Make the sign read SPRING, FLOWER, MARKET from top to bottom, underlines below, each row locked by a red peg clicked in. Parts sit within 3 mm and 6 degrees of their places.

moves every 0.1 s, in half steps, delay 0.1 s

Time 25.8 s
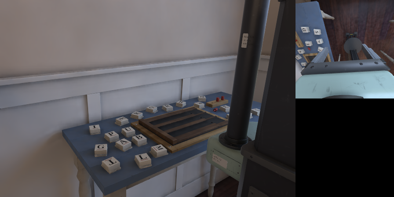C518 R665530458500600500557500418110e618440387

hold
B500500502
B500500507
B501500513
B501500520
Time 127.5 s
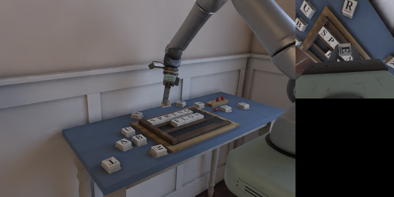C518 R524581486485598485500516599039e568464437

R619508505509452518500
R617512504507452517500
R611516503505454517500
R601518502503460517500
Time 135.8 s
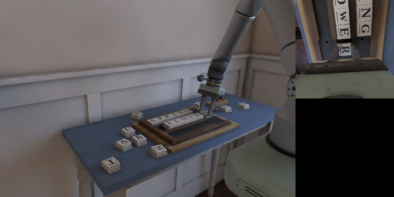C518 R567594487478596485442500582039e596464446

hold
hold
R487504492
R475504483
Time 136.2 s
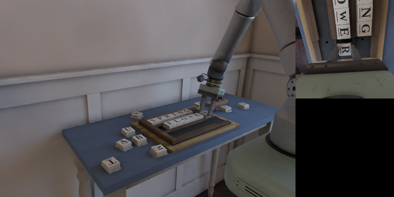C518 R567595487478596485443500582039e596464447

R458504472
R451504465
R455504468
R466504476
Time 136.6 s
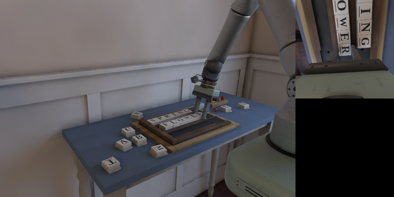C518 R559595481478596485443500582039e592463445

R482504487
R493504495502500500515
hold
R498502498500500500500
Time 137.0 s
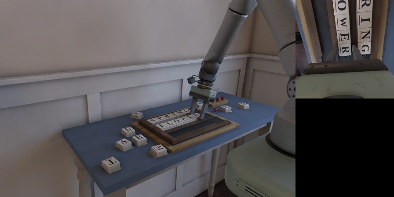C518 R555595479478597485442499582054e590462444

hold
hold
hold
R500484500
R498470500500504500500
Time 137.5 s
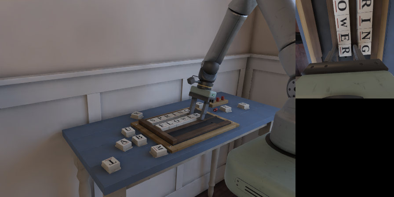C518 R555595479478596485442500582054e590462444

R492468490500518498500
R482474476501536496500
R467480460503562494500
R459486446501584494500
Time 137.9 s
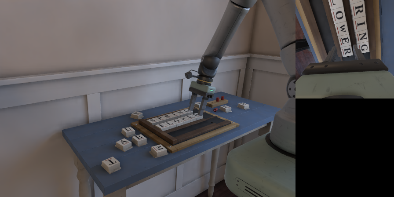C518 R552588476478597490460500592054e589457437

R456490441501592494500
R457492442499590492500
R461494444497584493500
R464494449497580495500
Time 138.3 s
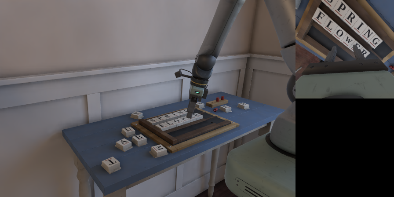C518 R543586463482598505526500597054e578451422

R466496449497576495500
R463498447495576495500e429502418
R463500447495578495500e428508414
R460500440495586495500e434514411
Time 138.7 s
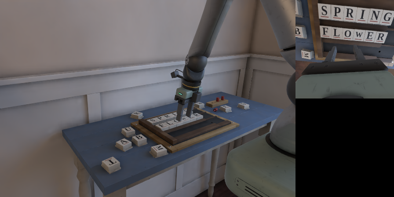C518 R535585452490599511576501565054e565449406

R457502433492594497500e437520408
R452504429492598499500
R450506426492600499500
R452508427492600501500
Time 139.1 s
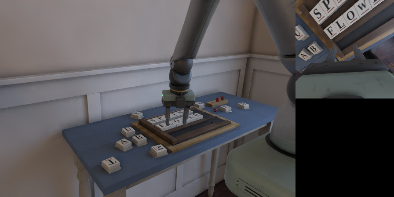C518 R526586437500600509600500500054e551454386

R452510427491600503500
R452512429493598505500
R453514433493594505500
R463512447495576505500
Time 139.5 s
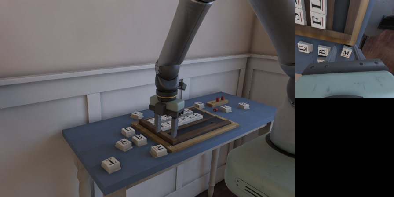C518 R515588421502600503573500432054e543460369

R474508465497552506500e491518462
R487504481499530504500e496510477
R495502493
hold
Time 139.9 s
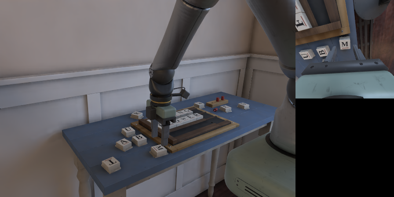C518 R510589415499600501545501411054e540465360

R500500500
hold
R500504500
R500514500
R500528500
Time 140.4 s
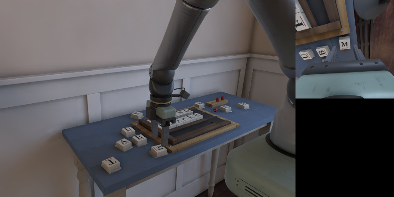C518 R510590414499600500546501411054e540465360

R502542500
R502540500498500500500
R500530500
R500516500500500500500
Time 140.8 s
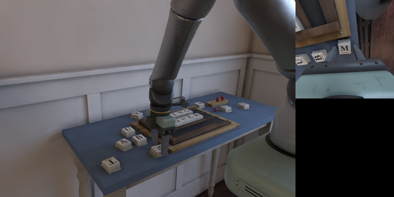C518 R511598415500600500545500411054e535468363

R500506500
hold
R500500500500500500476
hold
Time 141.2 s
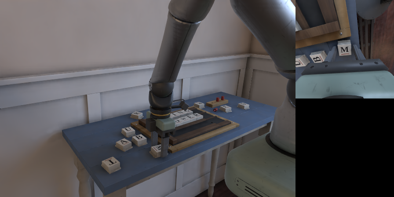C518 R510600414500600500545500411049e534470364

hold
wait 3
R500486500
R500468500
R507450505500496500500
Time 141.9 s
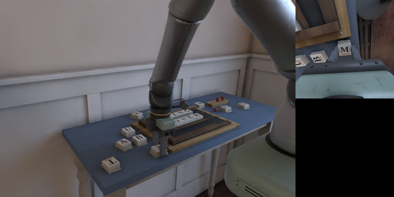C518 R510599414500600500545500411039e535469363

R518440515500488500500
R538450535500472500500
R561466556500456498500e532464548
R579480573500444498500e531466568
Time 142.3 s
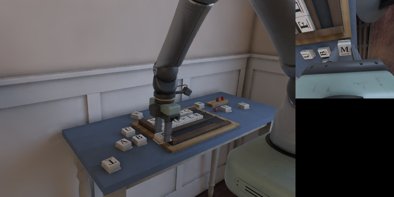C518 R515587418499600500555501417039e543461365

R586486578500438500500e532468581
R589490583500436500500
R591492583500436500500
R591496581500434498500
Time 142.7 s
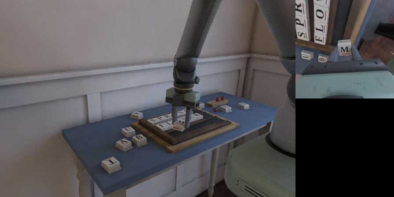C518 R533584435499600500586500449039e551454382

R589500581500434498500
R589502583500434500500
R591506585500436500500e532502581
R591510581502436500500e531508579
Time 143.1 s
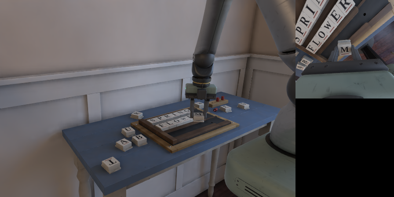C518 R553583453500600499600500496039e559451401

R588514578502436500500
R582516575500440500500
R570520565500448498500
R547528543502466498500
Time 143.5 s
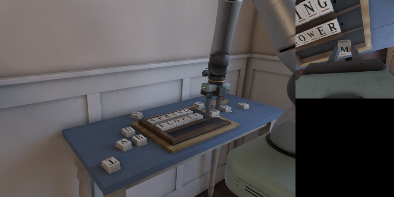C518 R572586471499600499591501542039e567453419

R526534523502482500500
R510530510
R502520500500498500500
R498510498
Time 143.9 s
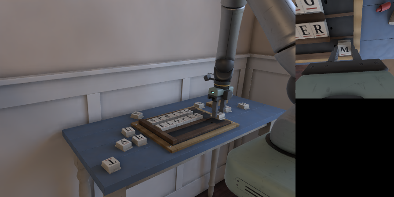C518 R579593477500600500582500557039e570458429

hold
R500500500
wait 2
R500502502
R500508502
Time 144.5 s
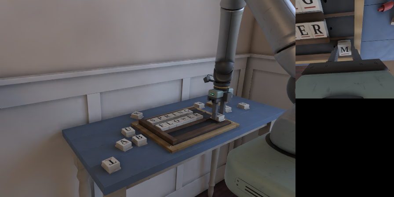C518 R579594477500600500582500558039e570458430

R500512500
R500512500
hold
hold
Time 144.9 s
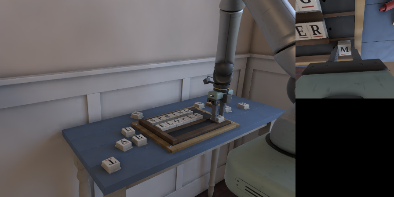C518 R579596477500600500582500558039e570459432

R492502497500500500510
R485500491500500500507
R476500484
R469500478
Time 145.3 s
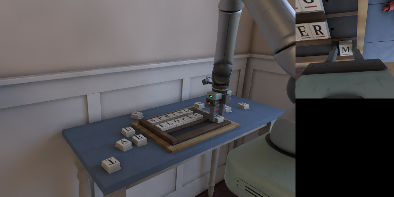C518 R577596476500600500582500558046e569459431

R466500476
R464500475
R466500474
R468500476
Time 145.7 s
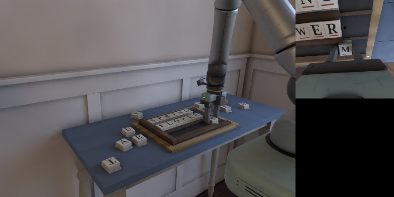C518 R569596470500600500582500558046e566458427

R475500481
R482500489500500500506
R491500494
hold
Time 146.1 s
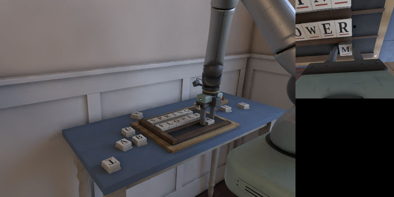C518 R564596467500600500582500558052e563458424

hold
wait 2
R500486500
R498472500e499486473
R485464491500492500500
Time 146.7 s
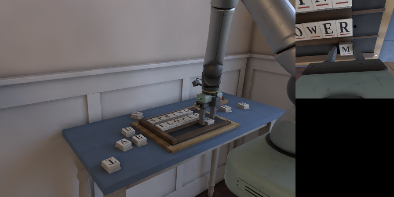C518 R564595467500600500582500558052e563457423

R468466484500482500500
R442472471500466500500
R418480459500450500500
R403486452500442500500
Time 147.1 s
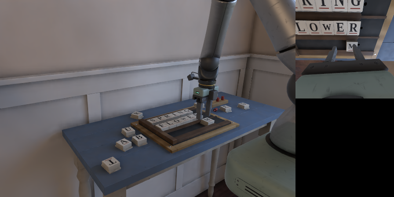C518 R557588463500600500573500569052e563453414

R397488449500440500500
R395490449500438500500
R396492447500436500500e471506467
R396496447500438500500
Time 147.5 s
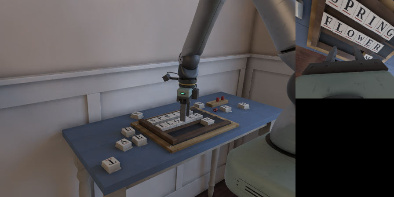C518 R535585452500600500535500594052e559452406

R394500447500438500500
R395504449500438500500
R397506449500438502503
R396508447500438502500
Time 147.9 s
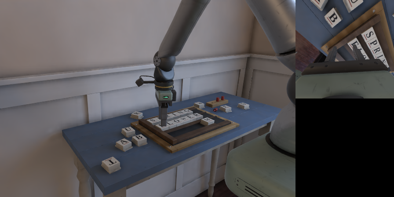C518 R512585441500600500487500599052e551455401

R397512449500440500500e455532488
R401516450500442500500e451536487
R410514456500448500500e457534492
R433512466500460502500e470526497
